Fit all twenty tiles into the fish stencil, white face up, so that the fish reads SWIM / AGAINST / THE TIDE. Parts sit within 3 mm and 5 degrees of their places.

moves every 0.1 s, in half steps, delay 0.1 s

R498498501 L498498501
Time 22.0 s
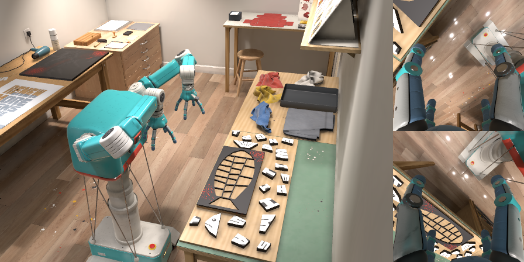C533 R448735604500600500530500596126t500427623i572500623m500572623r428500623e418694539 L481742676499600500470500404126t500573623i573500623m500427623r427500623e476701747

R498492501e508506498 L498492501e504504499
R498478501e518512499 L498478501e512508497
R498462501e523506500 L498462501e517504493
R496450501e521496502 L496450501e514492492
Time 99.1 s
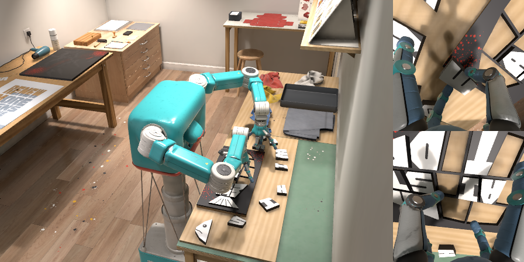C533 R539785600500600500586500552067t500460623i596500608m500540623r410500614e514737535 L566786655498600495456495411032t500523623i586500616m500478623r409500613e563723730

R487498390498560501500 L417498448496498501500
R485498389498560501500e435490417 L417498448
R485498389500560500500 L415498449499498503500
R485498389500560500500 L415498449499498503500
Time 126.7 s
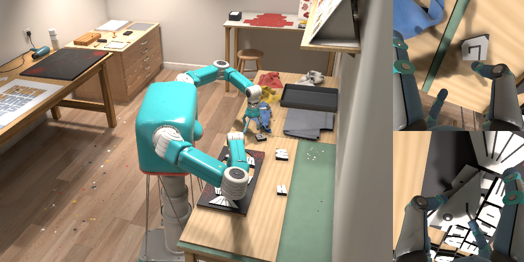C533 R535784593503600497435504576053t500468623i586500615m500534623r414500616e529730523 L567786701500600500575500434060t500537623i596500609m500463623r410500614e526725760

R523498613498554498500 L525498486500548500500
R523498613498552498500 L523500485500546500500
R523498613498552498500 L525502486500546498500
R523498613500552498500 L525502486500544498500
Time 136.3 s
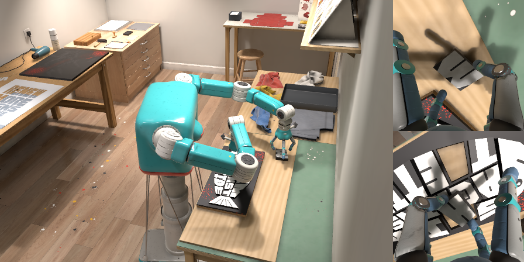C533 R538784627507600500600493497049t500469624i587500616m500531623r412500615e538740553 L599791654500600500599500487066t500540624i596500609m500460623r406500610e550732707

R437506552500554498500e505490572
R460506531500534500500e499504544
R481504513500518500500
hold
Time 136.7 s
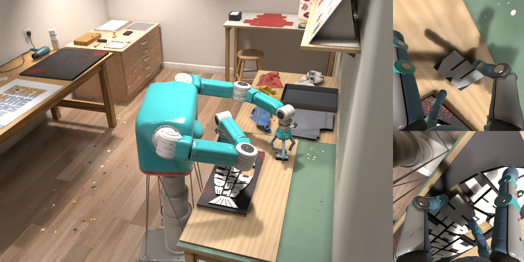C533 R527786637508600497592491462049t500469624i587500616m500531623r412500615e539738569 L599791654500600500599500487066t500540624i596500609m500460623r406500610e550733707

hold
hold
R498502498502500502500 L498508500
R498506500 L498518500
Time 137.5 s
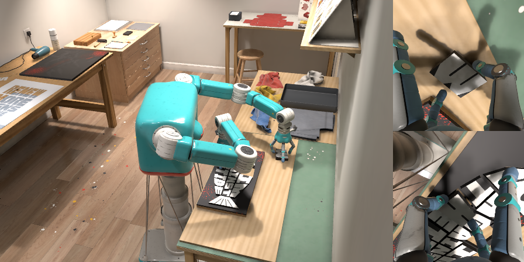C533 R527790637507600498592493461049t500469624i587500616m500531623r412500615e539740568 L599797654500600500599500487061t500537624i596500609m500463623r406500611e549735706

R498508500 Lt500495500m500505500
R498508500 Lt500498499i501500499m500502499
Lt500496499i498500502m500505499r499500499
Li498500502r501500500
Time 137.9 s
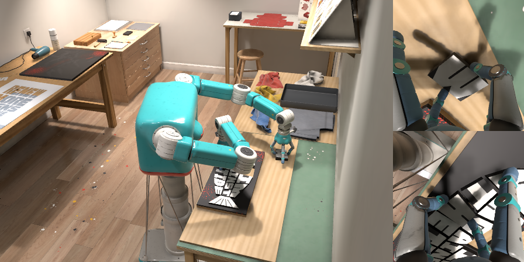C533 R527792637507600498592493461049t500469624i587500616m500531623r412500615e538741568 L599798654500600500599500487056t500534623i596500608m500465623r407500611e549736706

Lt500495499i495500504m500506499r501500501
Li495500504r501500501
Lt500496499i495500504
Li496500503
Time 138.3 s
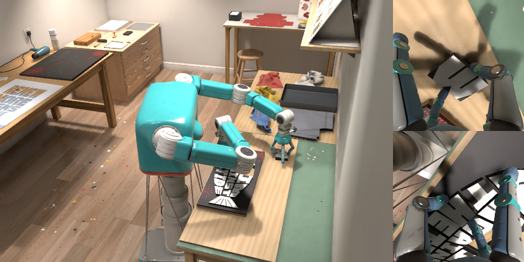C533 R527792637507600498592493461049t500469624i587500616m500531623r412500615e538741568 L599798654500600500599500487055t500534623i591500612m500465623r409500613e549736706

Rt500504499i503500498m500496500 L500494500i496500503
Rt500501500i501500499m500499500 L500474500
Rt500499500i500500501m500501500 L496454498
R498498500t500498500m500502500 L481446489500502500500
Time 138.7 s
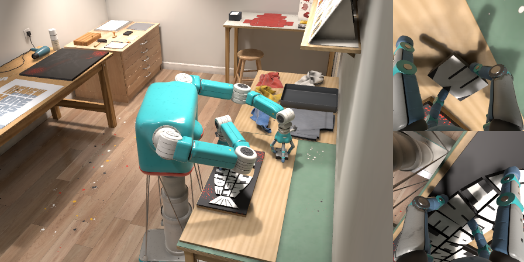C533 R526791637507600498592493461051t500468624i588500616m500532623r412500615e538741568 L599793654500600500599500487055t500534623i587500616m500465623r409500613e549733706

R498494500t500497500m500504500 L464450474500504502500
R498476500t500496500m500505500 L439464454500508504500
R498456496i502500499m500503500r499500499 L418482437500510504500
R493448480i506500496r495500496 L405492430500510504500
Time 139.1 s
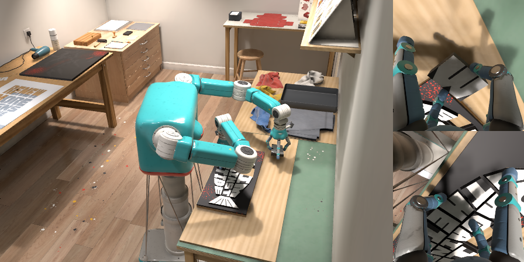C533 R526787637507600498592493462058t500464624i586500617m500536623r412500615e539739568 L587786644498600500598502481055t500534623i587500616m500465623r409500613e550731706

R485448461500500502500i505500496r493500495e510458467 L405496430502508504500
R477450429500500504500t500500499i505500496r494500495e510446435 L407498430502510506500
R470450404502500506500r496500496e500458406 L405498428500510506500
R465456394503500508500r497500498 L407502430500510504500
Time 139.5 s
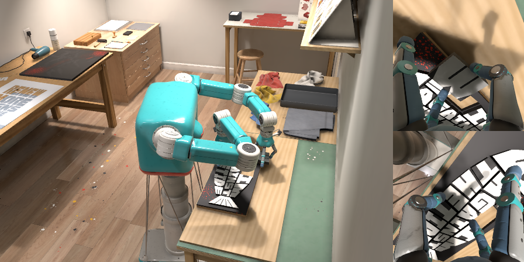C533 R522776622505600499592495462059t500463623i590500614m500536623r406500610e540730554 L566786629495600501597505475055t500534623i587500616m500465623r409500613e549733698

R465464398501500508500i503500497 L412504434500510504500
R473480424500500506500i503500497 L433506450502506504500
R483492453500500504500 L458506469500504502500
R493498480i504500497 L481502487500502502500
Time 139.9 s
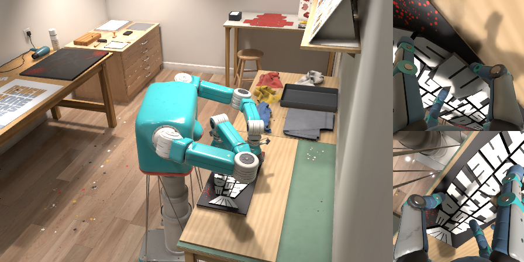C533 R517772606501600500592499462059t500463623i591500613m500536623r404500609e537728539 L552787619493600503595508470055t500534623i587500616m500465623r409500613e548735689

hold
R498496500 L498498500
Ri503500497
Ri503500497
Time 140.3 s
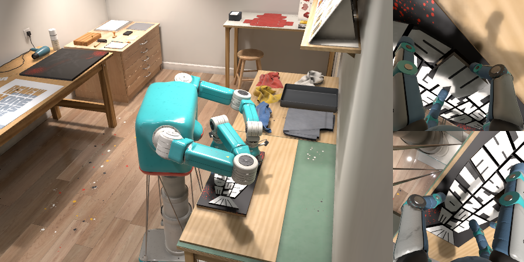C533 R516772605500600500592500462059t500463623i594500611m500536623r404500609e536728536 L551788618492600503595508469055t500534623i587500616m500465623r409500613e547736688

hold
Ri502500498 L498498500
L498502500498500500500
L498506500
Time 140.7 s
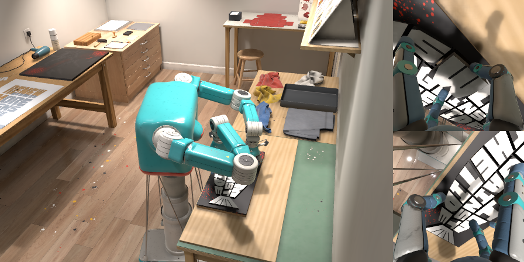C533 R516772605500600500592500462059t500463623i593500612m500536623r404500609e536728536 L551788618492600502595508469055t500534623i587500616m500465623r409500613e547736688

Ri502500498 L500510500
L500512500
R498498500i502500498 L498510500
Ri505500496 L498508500
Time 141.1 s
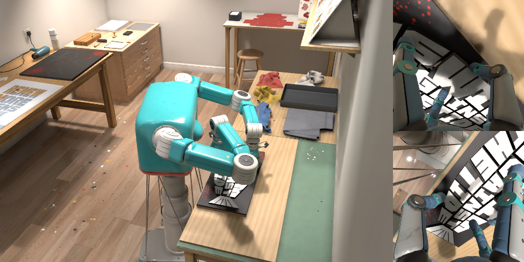C533 R516772605500600500592500462059t500463623i591500613m500536623r404500609e536728536 L551791618492600502595508469055t500534623i587500616m500465623r409500613e547737688

L498510500
L498508500
hold
hold
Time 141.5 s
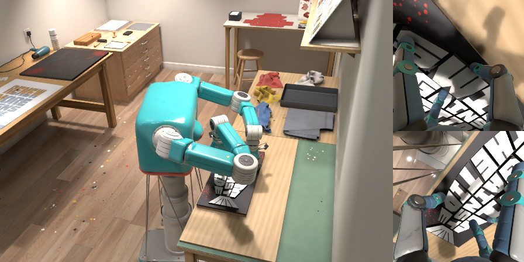C533 R516772605500600500592500462059t500463623i595500609m500536623r404500609e536728536 L551793618492600502595508469055t500534623i587500616m500465623r409500613e547738688

hold
Lt500498500m500503500
Lt500499500m500501500
Lt500502500m500498500
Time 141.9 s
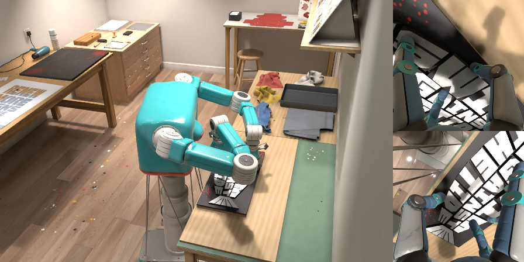C533 R516772605500600500592500462059t500463623i596500609m500536623r404500609e536728536 L551793618492600502595508469056t500534623i587500616m500465623r409500613e547738688

R500498498 L498494500t500503500m500497500
R505492482 L498474500t500503500m500496500
R512488461 L500454504t500503500i501500499
R524490432 L503448518500500498500i505500496r497500498
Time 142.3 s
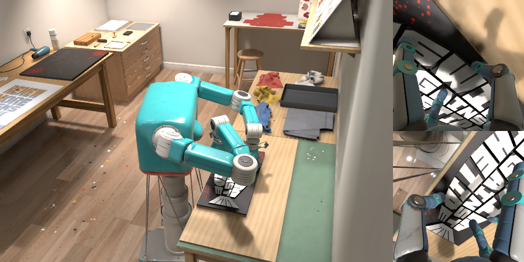C533 R518771601500600500592500462059t500463623i596500609m500536623r404500609e534727531 L551788618492600502595508469062t500537624i587500616m500462623r409500613e547736688

R532496410 L511448539500500496500i507500495r496500497
R536498400 L521448573497500492500i507500495
R534498404 L526450595497500490500i505500496r497500497e510482594
R525498428 L521452581497500490500i503500497r497500498e503486580
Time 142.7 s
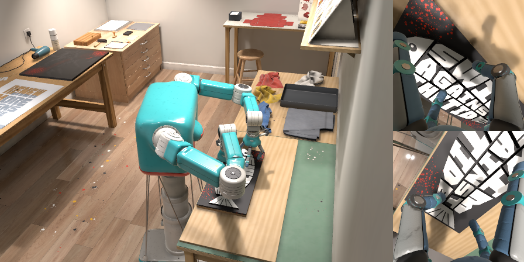C533 R524770583500600500592500462059t500463623i596500609m500536623r404500609e523724514 L555779629497600501595503469064t500538623i594500611m500461623r406500611e550732697

R515498453 L511454551e501482550
R507498478 L505470522
R502498494
hold
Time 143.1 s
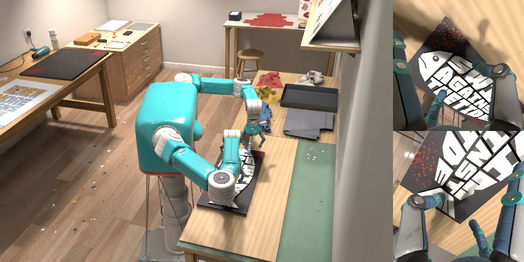C533 R528770574500600500592500462059t500463623i596500609m500536623r404500609e512721504 L558772639500600500595500469064t500538623i596500609m500461623r405500610e550728710

Lr498500498
hold
hold
hold
L498496500500500498500
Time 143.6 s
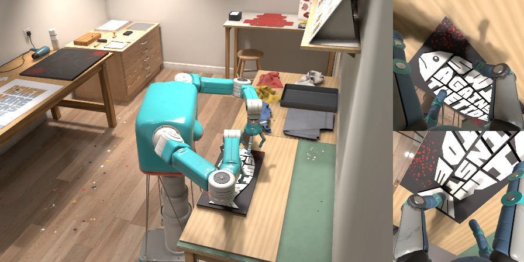C533 R528770574500600500592500462059t500463623i596500609m500536623r404500609e513721504 L558772639500600500595500469064t500538623i596500608m500461623r405500610e550728709

hold
hold
hold
hold
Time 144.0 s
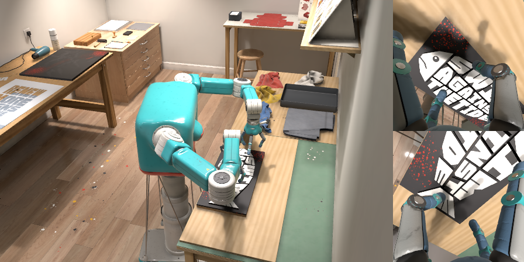C533 R528770574500600500592500462059t500463623i596500609m500536623r404500609e513721504 L557772639500600500595499469064t500538623i596500608m500461623r405500610e550728709

hold
hold
hold
hold
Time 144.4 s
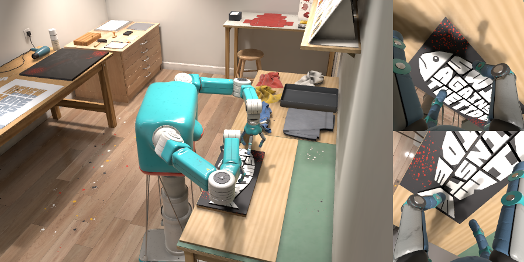C533 R528770574500600500592500462059t500463623i596500609m500536623r404500609e513721504 L558772639500600500595499469064t500538623i596500608m500461623r405500610e550728710

L498498500
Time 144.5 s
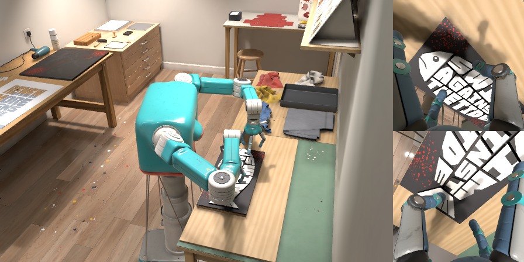C533 R528770574500600500592500462059t500463623i596500609m500536623r404500609e513721504 L558772639500600500595499469064t500538623i596500608m500461623r405500610e550728710

done
